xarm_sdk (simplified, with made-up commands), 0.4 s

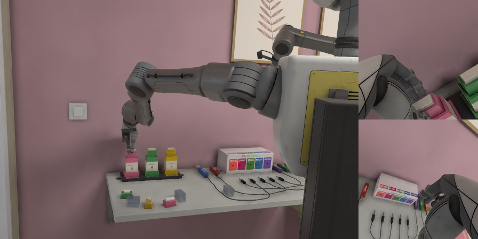R 611 93 455, 0 0 -100, 100 0 0, 104, tips 9 -10 133, 25 112 135, 7 113 135, -11 113 131. L 690 715 151, 1 -2 -100, -90 -44 0, 28, tips 14 -26 134, 26 -70 136, 7 -70 135, -11 -46 61. Camera -765 304 563, 98 12 -17, 13 -99 5
right.set_servo_cartesian([611.4, 93.1, 455.3, -179.9, 0.1, 90.0])
right.set_gripper_position(850)
right.move_thumb(8.8, -9.9, 133.1)
right.move_index(24.9, 112.2, 134.9)
right.move_middle(6.5, 112.7, 135.3)
right.move_ring(-11.4, 113.1, 131.4)
left.set_servo_cartesian([690.3, 715.5, 150.7, 179.9, -1.2, -63.9])
left.set_gripper_position(231)
left.move_thumb(14.4, -25.6, 134.2)
left.move_index(25.8, -69.5, 135.7)
left.move_middle(7.2, -70.3, 135.3)
left.move_ring(-10.7, -46.0, 60.7)

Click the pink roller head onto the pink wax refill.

right.set_servo_cartesian([610.8, 92.6, 455.5, -179.9, 0.1, 90.0])
left.set_servo_cartesian([644.3, 676.7, 176.0, 179.7, -1.1, -61.5])
left.set_gripper_position(363)
left.move_thumb(12.9, -19.5, 134.2)
left.move_index(25.8, -80.3, 135.7)
left.move_middle(7.2, -80.8, 135.3)
left.move_ring(-10.6, -43.6, 70.1)
